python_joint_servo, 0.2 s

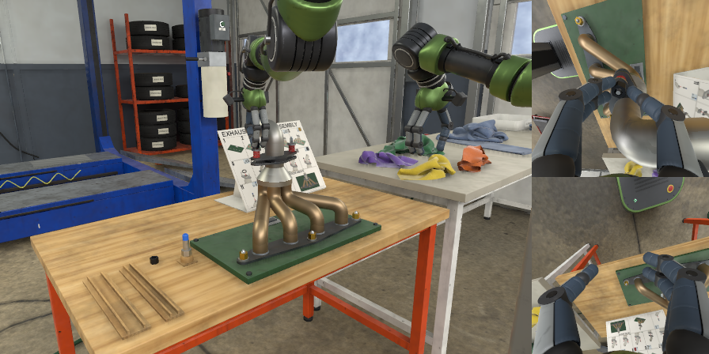R joints 3 -24 132 -42 -109 -96, 290 -300 282, 0 0 -100, 18 98 0, 62, tips 0 -40 145, 12 39 146, -12 39 147. L joints -27 35 61 -7 -63 -167, 654 -61 277, -10 3 -99, 96 -27 -10, 18, tips 0 18 145, 12 -15 148, -12 -20 146. Torso joints 791. Base. Camera -194 572 453, 76 -60 -25, -62 -78 -1
right.servo_j([0.045, -0.414, 2.306, -0.734, -1.901, -1.682])
right.gripper.move(0.062)
right.move_thumb(0.000, -0.040, 0.145)
right.move_index(0.012, 0.039, 0.146)
right.move_middle(-0.012, 0.039, 0.147)
left.servo_j([-0.473, 0.611, 1.071, -0.130, -1.098, -2.916])
left.gripper.move(0.018)
left.move_thumb(0.000, 0.018, 0.145)
left.move_index(0.012, -0.015, 0.148)
left.move_middle(-0.012, -0.020, 0.146)
torso.move(0.791)
base.move(0.000, 0.000, 0.000)

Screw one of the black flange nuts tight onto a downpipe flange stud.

right.move_index(0.012, 0.039, 0.147)
left.servo_j([-0.479, 0.615, 1.072, -0.182, -1.116, -2.815])
left.gripper.move(0.026)
left.move_thumb(0.000, 0.022, 0.145)
left.move_index(0.012, -0.023, 0.146)
